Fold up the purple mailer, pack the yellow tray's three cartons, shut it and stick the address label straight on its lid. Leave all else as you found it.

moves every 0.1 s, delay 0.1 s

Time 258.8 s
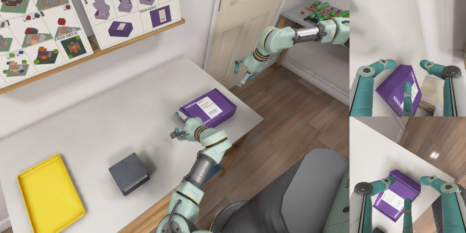C554 R582654422485597521557526422059t500462647i533519647m467519646e659583399 L510665365459556572450420534059t500538647i533481647m467481647e505638259

done
